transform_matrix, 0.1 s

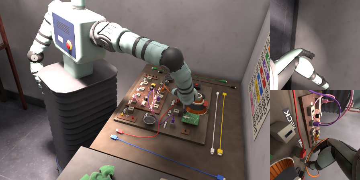R 364 -420 885, 78 15 -61, -18 98 1, 21, tips 13 16 105, 13 62 105, 5 37 62. L 52 303 710, 94 1 35, -27 -61 74, 81, tips 13 10 103, 18 -89 104, 3 -90 105. Base. Camera -516 -1016 1613, 55 61 -56, 76 -65 4
right matrix: -0.602 -0.183 0.778 0.364 -0.107 0.983 0.149 -0.420 -0.792 0.006 -0.611 0.885; gripper: 0.021; thumb: 0.013 0.016 0.105; index: 0.013 0.062 0.105; middle: 0.005 0.037 0.062
left matrix: -0.220 -0.269 0.938 0.052 0.791 -0.611 0.010 0.303 0.571 0.744 0.348 0.710; gripper: 0.081; thumb: 0.013 0.010 0.103; index: 0.018 -0.089 0.104; middle: 0.003 -0.090 0.105
base: 0.000 0.000 0.000

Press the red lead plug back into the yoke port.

right matrix: -0.603 -0.172 0.779 0.365 -0.099 0.985 0.140 -0.419 -0.792 0.007 -0.611 0.862; thumb: 0.013 0.017 0.105; index: 0.012 0.062 0.106
left matrix: -0.220 -0.269 0.938 0.052 0.792 -0.610 0.011 0.303 0.570 0.745 0.347 0.710; middle: 0.003 -0.089 0.105
